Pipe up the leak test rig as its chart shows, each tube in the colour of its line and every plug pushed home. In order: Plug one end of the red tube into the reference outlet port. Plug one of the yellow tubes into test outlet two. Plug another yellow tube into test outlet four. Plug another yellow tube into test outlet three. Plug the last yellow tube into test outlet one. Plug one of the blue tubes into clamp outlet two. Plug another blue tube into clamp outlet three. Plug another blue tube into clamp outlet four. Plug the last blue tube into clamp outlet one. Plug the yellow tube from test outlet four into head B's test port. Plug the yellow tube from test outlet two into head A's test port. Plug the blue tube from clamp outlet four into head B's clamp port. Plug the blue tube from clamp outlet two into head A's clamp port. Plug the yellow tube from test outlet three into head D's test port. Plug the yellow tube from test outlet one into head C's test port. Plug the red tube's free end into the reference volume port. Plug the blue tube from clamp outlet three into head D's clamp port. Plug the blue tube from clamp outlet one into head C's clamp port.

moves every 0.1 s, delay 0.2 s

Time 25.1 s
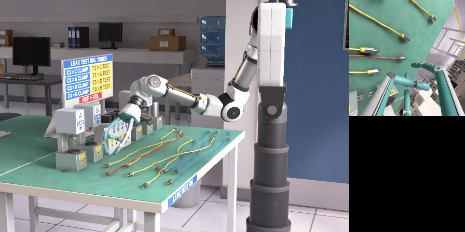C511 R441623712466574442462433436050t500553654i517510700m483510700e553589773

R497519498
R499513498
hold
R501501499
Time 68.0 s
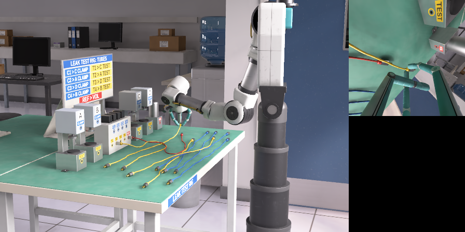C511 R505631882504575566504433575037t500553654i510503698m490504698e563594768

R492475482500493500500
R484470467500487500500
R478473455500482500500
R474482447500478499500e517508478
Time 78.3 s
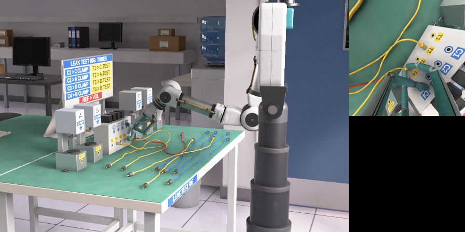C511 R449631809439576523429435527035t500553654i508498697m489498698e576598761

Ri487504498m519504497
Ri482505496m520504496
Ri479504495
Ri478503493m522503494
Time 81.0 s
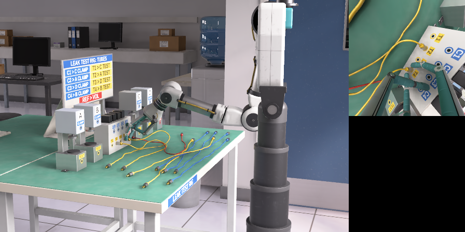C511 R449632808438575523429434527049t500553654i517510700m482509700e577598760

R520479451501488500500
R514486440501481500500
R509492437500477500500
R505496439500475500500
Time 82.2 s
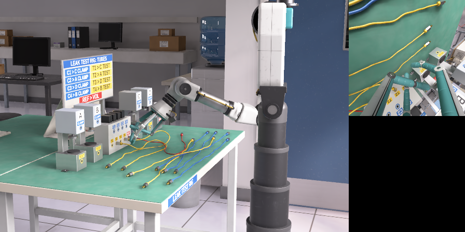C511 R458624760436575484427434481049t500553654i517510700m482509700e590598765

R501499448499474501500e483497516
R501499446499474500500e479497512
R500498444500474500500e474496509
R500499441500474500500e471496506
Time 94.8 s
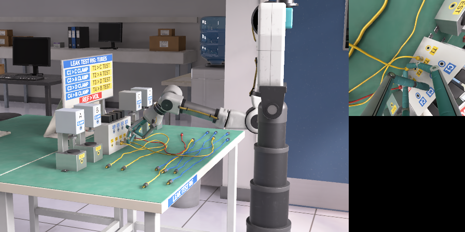C511 R450632798438573529433432530036t500553654i509499698m489501698e579598749

R501499499
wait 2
R498498501
R495497502
R493497502
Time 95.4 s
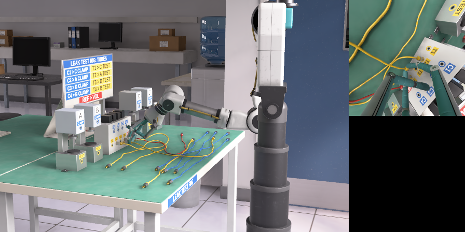C511 R451632798438573529434432530036t500553654i509499697m489501698e580599749

R494498502
R495498501
R496498501
R496498500
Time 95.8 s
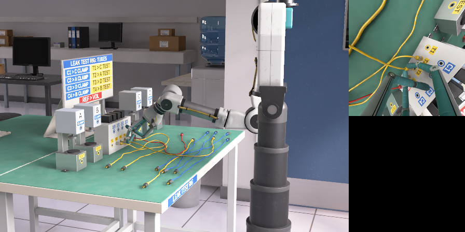C511 R449632798438573529434432530036t500553654i509499697m489501698e578598750

R496497501
R496497501
R495498501
hold
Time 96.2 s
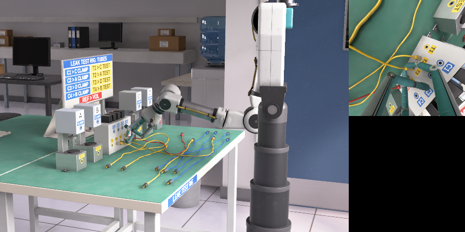C511 R448632799438573529433432530037t500553654i509496696m489498697e577598750

hold
hold
R501498499i493505499m509503499
R505499498
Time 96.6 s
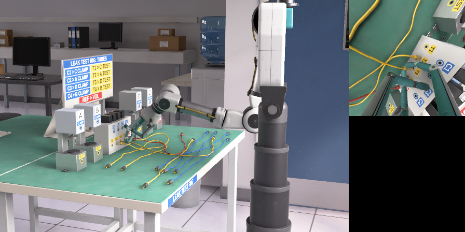C511 R447632799438573529433432530038t500553654i509494696m489496697e576598750

R508499496
R511500495i492502499m509501498
R509499495i491498497m509498497
hold
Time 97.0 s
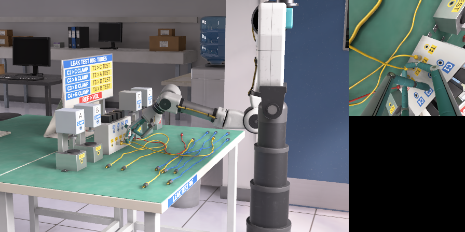C511 R448632799438573529434432530036t500553654i510498697m490499698e578598750

R502498498
hold
hold
hold
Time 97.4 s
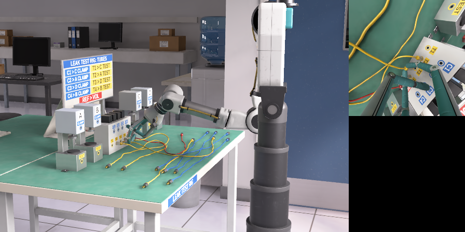C511 R450632798438573529434431530036t500553654i510497697m490499698e580599749

R499498500
R496498501
R494497502
R494498502
R495498501
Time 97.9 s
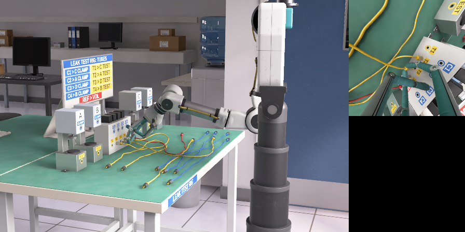C511 R450632798438573529434432530036t500553654i510497697m490499698e579598749

R496498501
R497498501
R497498501
R497498500
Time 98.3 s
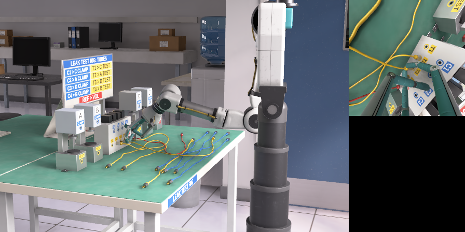C511 R448632799438573529434432530036t500553654i510497697m490499698e577598750

R496497500
hold
hold
hold
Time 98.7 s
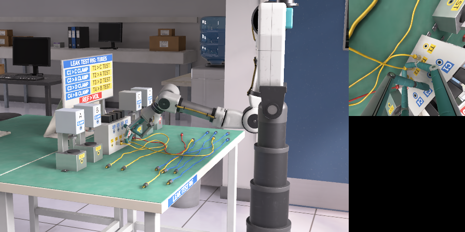C511 R447631799438573529433432530037t500553654i509495696m489497697e576598750

Ri488508500m514504498
Ri485507500m519505496
Ri485507501m520504496
Ri483506499m522503494
Ri479504495m523502492
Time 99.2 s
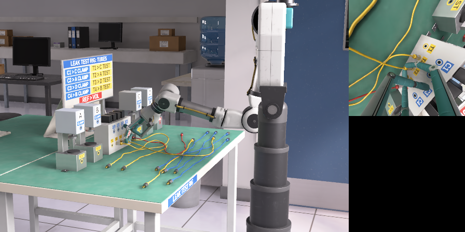C511 R447631799438573529433432530036t500553654i509497698m490500698e576598750

Ri477502492m523502492
hold
hold
hold
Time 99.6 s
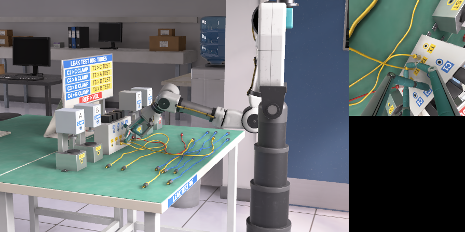C511 R447631799438573529433432530035t500553654i510498700m492502699e576598750

R497498498
R496497498
R494497498
R492496499
R490496500
R489496501i487508495m516499495
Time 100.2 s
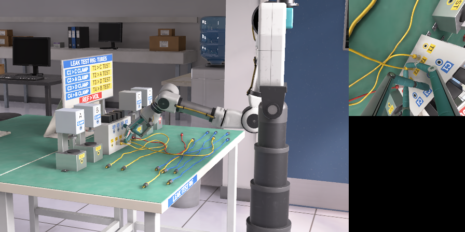C511 R447631799439573529433432530035t500553654i509497699m491501699e575598750

R488496501i486508495m522501493
R488496502i485507495m523502492
Ri480504493m523502492
Ri477502492
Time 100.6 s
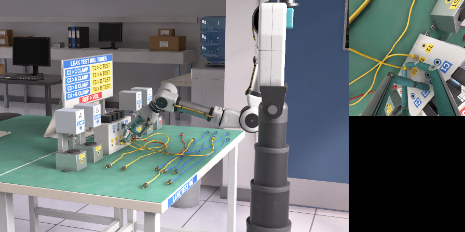C511 R445631800439574529433432530037t500553654i510495697m491496697e573598751

Rm522503493
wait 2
R499498498
R501499497
R504499496
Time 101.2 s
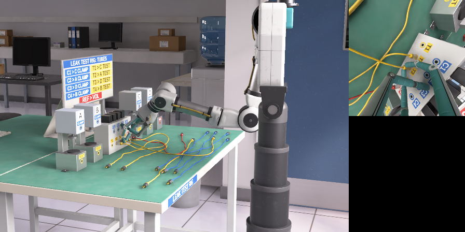C511 R444631800439574529433432530038t500553654i510493697m491495696e572597751

R505499496
R504499497
hold
hold
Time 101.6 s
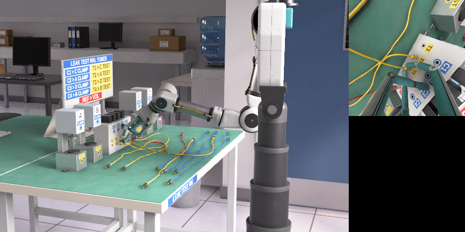C511 R445631800438573529433432530036t500553654i510497697m491498697e574598751

hold
Ri509505499m491505500
Ri507504498m493504498
Ri507504498m493504498
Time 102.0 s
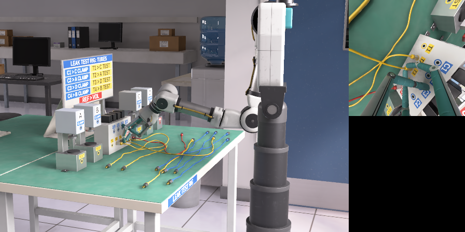C511 R445631800438573529434432530035t500553654i509498698m490500698e574598750

Ri510507501m492505501
Ri504507503m497505503
R501499499i501506503m499505503
Ri497503502m502502502
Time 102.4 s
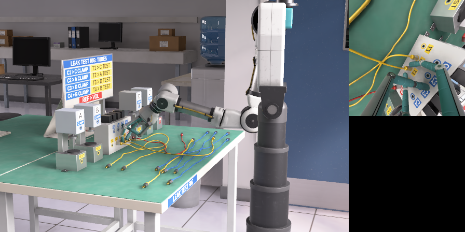C511 R445631799438573529434431530049t500553654i520505696m481506697e574598750

Rm502501501
hold
hold
R509490493i499500500
R518481484500499500500
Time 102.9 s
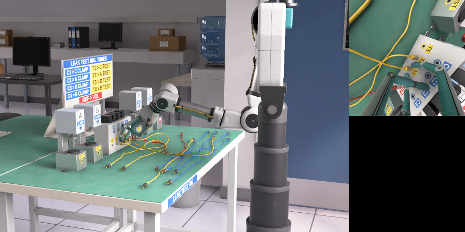C511 R445631799438573529434432530050t500553654i518510699m482509699e574598750

R525477467500494500500
R526479452500488500500
R523486441500482500500
R519492436500478500500
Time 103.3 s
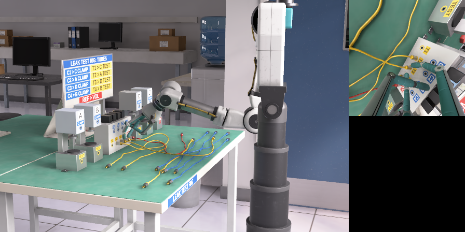C511 R449627795437573528433432529049t500553654i517510699m483510700e578598748

R516496436500476500500
R514498437500474500500
R512498440499474500500
R511499442499474499500
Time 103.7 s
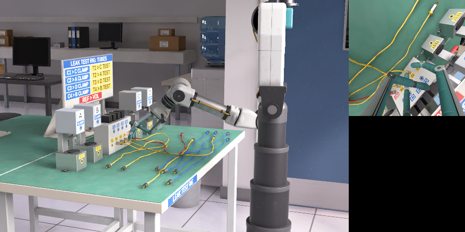C511 R456624774433573513428431513049t500553654i517510699m483510700e589599747

R511499444499474499500
R510499445500474500500
R510499447500474500500
R510499447500474500500
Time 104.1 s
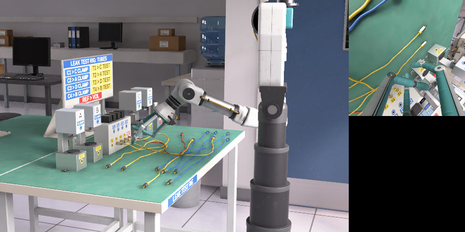C511 R460623754432573493427432492049t500553654i517510699m483510700e595599752

R509499448499474499500
R509499448499473499500
R509499447499473500500e485499519
R509498446500474500500
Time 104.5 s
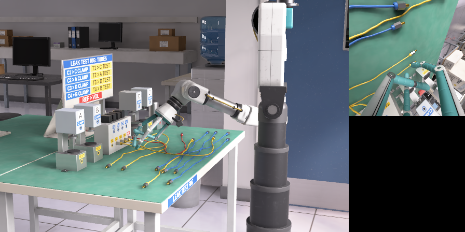C511 R463624735437574474432432471049t500553654i517510699m483510700e595598759

R509499445500474500500
R508498444500474500500
R509499443500474499500
R509499440500474499500
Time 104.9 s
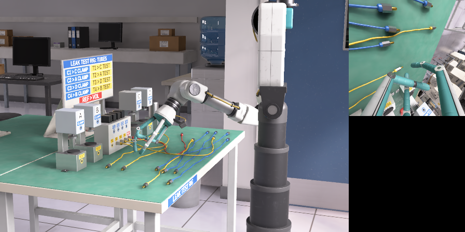C511 R466623717448574457444432453049t500553654i517510699m483510700e589598764

R510499436500474499500e467498495
R510501434500475500500e466497489
R509506438500477500500e470497486
R508513447500480500500
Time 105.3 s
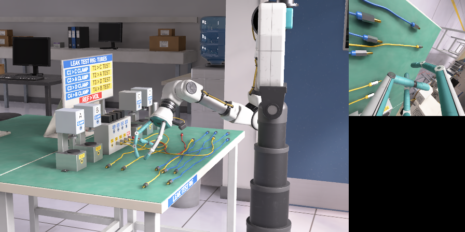C511 R470624697463574444459433438049t500553654i517510699m483510700e579598765

R506519464500486500500
R504522480
R502516491
R501509497
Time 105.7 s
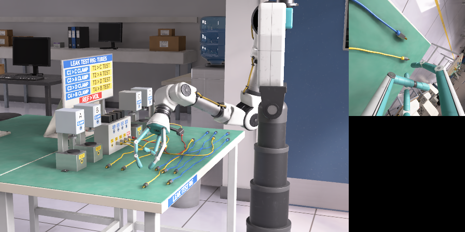C511 R474627678477574437475433430049t500553654i517510699m483510700e571597761

hold
hold
hold
hold
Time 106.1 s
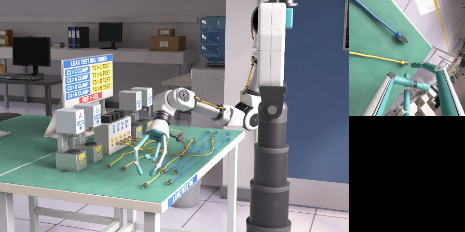C511 R474632676479574436477433430049t500553654i517510699m483510700e570597761

R500511499500499500500
R500521499
R500526499
R501522499500499499500
R501514499
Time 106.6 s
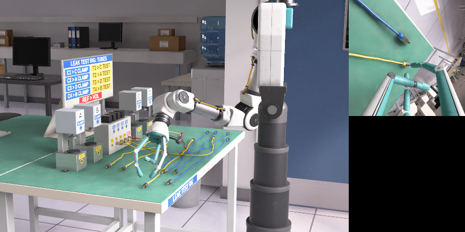C511 R474634676479574436477433430049t500553654i517510699m483510700e571597761

hold
hold
hold
hold
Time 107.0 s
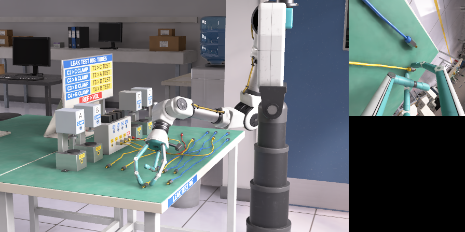C511 R474640676480574436477433429049t500553654i517510699m483510700e571597761

Ri492495499m509495498
hold
Ri492495499m509495498
Ri492495498m508495498
Ri491495498m508495498
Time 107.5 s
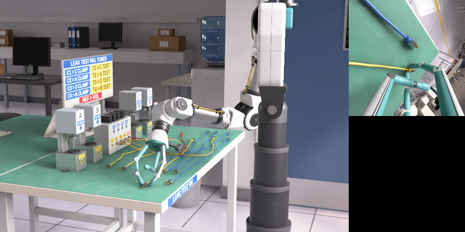C511 R474640676480574436477433429041t500553654i512507699m488507698e571597761

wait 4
R501500499
R501499499
R501497499m508497498
R501494499
